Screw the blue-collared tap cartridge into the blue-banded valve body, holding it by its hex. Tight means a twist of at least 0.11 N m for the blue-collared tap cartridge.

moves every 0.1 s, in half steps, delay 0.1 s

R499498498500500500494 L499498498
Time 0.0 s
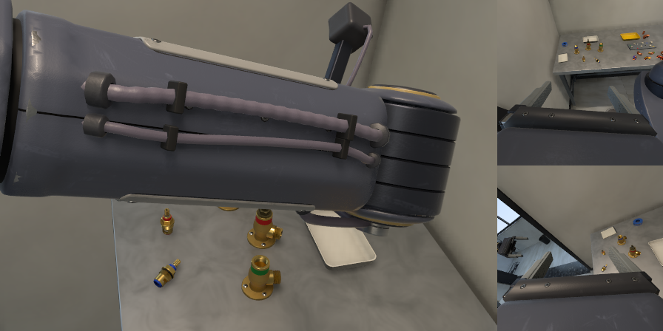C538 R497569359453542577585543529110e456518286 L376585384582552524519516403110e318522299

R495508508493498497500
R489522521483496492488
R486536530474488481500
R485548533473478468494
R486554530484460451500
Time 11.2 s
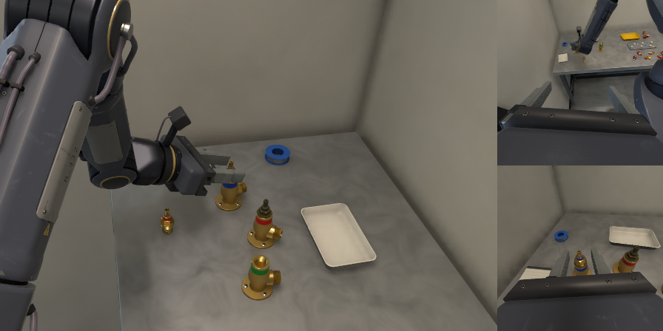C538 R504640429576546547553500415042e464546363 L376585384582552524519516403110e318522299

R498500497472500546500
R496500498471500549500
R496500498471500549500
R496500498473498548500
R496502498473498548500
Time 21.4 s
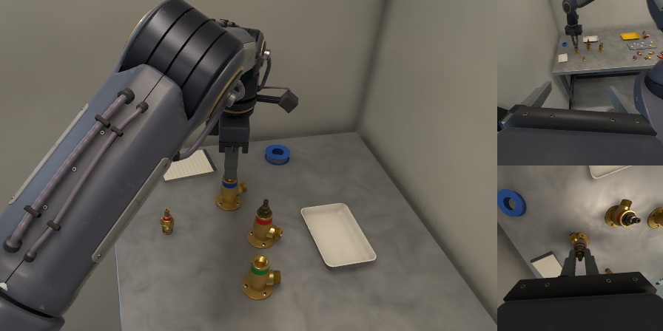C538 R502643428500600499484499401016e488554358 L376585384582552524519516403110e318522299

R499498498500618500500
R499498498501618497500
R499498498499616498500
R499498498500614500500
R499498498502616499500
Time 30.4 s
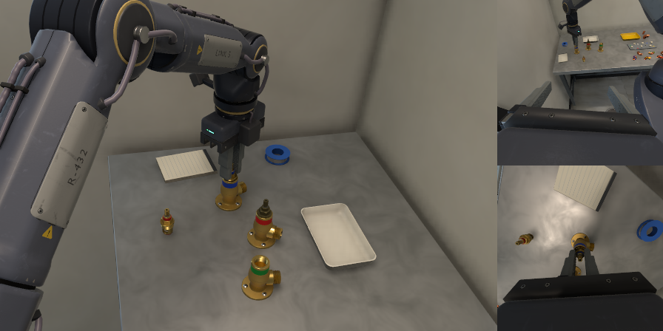C538 R502643428500600500578500563016e465552367 L376585384582552524519516403110e318522299

R499498498499588498511
R499498498500552500500
hold
hold
hold
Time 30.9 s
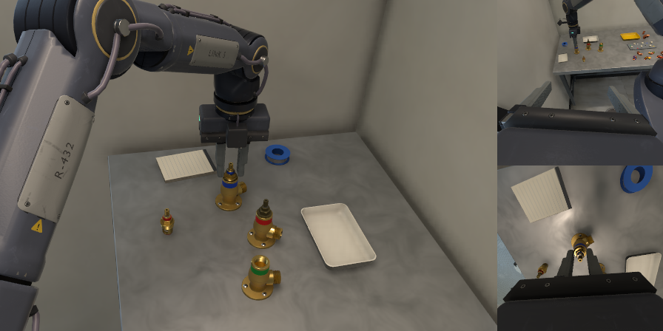C538 R502643429500600500599500516027e463552369 L376585384582552524519516403110e318522299

hold
R500498496500466500500
R500498496500428500500
R501498497502402499500
R499498498502392499500
R499498498500386500500
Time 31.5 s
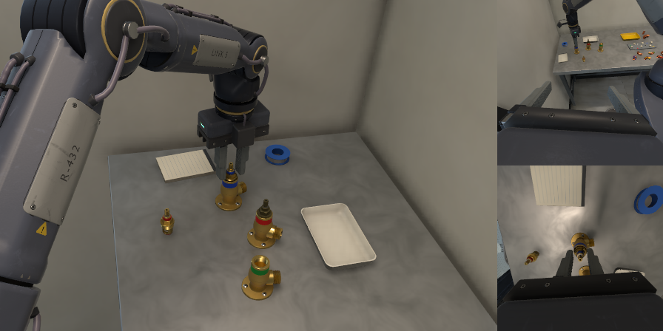C538 R502643428500600500577500564027e466551366 L376585384582552524519516403110e318522299

R499498498500384500500
R499498498500382500500
R499498498500384500500
R501498497500382500500
R499498498500384500500
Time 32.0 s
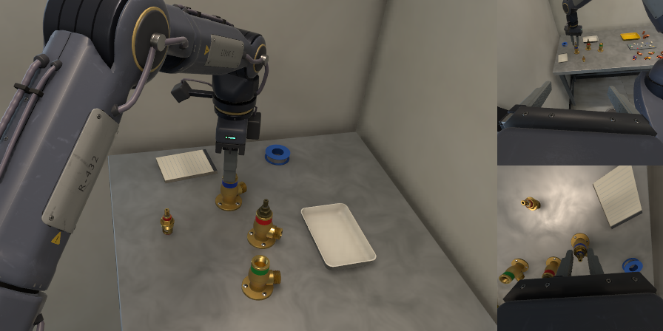C538 R502643428500600500483500599027e473550364 L376585384582552524519516403110e318522299

R499498498500386500500
R499498498500386500500
R499498498500382500500
R498498497498382501500
R501498497498386501500
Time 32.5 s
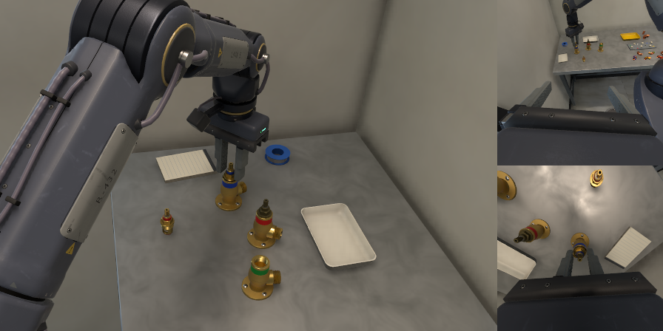C538 R502643428500600500406500535027e479551361 L376585384582552524519516403110e318522299

R499498498500384500500
R499498498500384500500
R499498498500386500500
R499498498500386500500
R498500497500384500500
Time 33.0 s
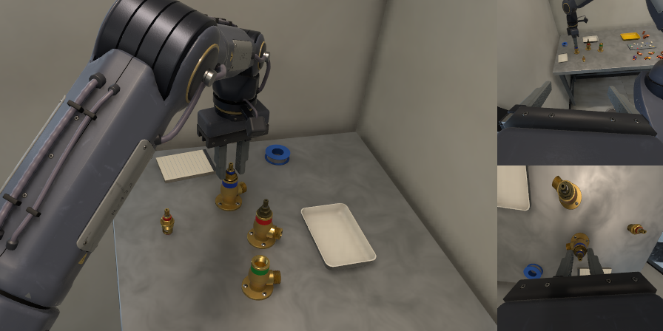C538 R502643429500600499423500436027e485553359 L376585384582552524519516403110e318522299

R500498496500384500500
R499498498501384502500
R499498498501386502500
R499500498500384500500
R499498498500394500500e522514493
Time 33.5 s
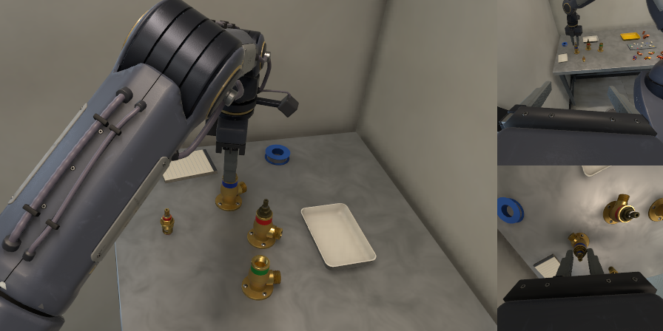C538 R502644428500600500516500401027e490555357 L376585384582552524519516403110e318522299

R499498498500412500500
R501498497500446500500
hold
hold
R499498498500500500473
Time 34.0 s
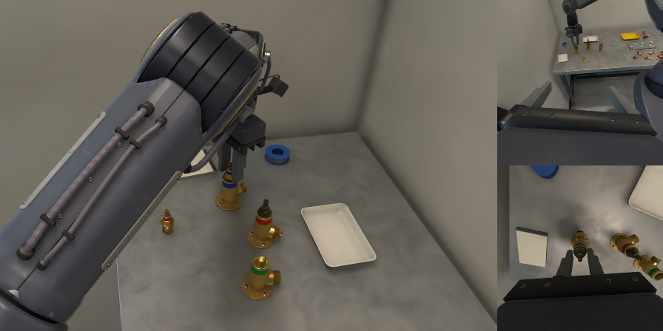C538 R502644428500600499563499423027e492556356 L376585384582552524519516403110e318522299

hold
hold
hold
hold
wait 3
R498496497502536499500
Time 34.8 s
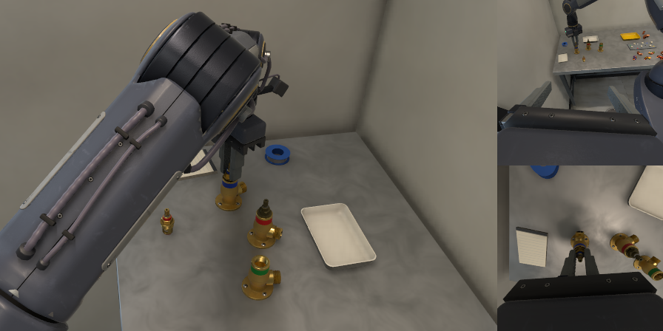C538 R502644428500600499563499423016e492557356 L376585384582552524519516403110e318522299

R498498497502572499500
R498498497500598500500
R499498498500608500500
R499498498500616500500
R499498498500616500500
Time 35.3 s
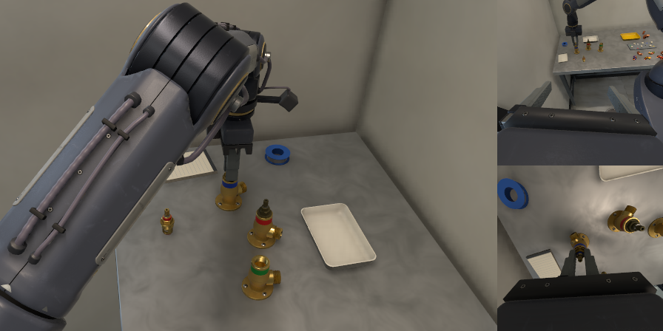C538 R502644428500600499496499400016e488554358 L376585384582552524519516403110e318522299

R499498498500618500500
R499498498500616500500
R499498498499616498500
R499498498499616498500
R499498498502616499500
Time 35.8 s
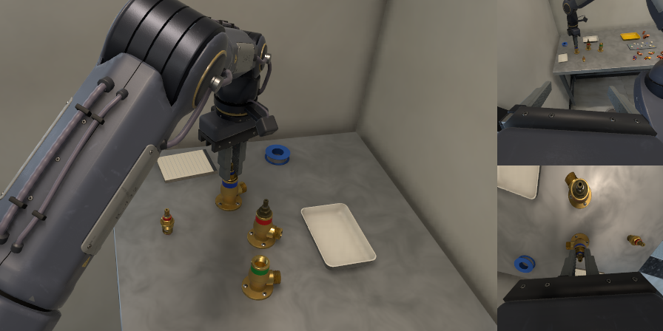C538 R502644428500600499411500454016e483552360 L376585384582552524519516403110e318522299

R499498498502618499500
R499498498499616498500
R499498498500618500500
R499498498500614500500
R499498498500616500500
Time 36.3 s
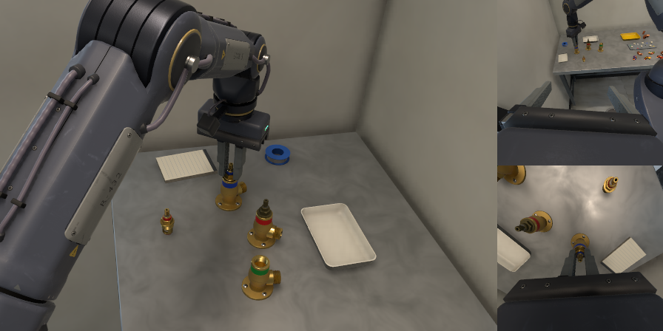C538 R502644428500600500416500554016e477551362 L376585384582552524519516403110e318522299

R499498498500618500500
R499498498499618498500
R499498498499616498500
R499498498499616498500
R499498498500616500500
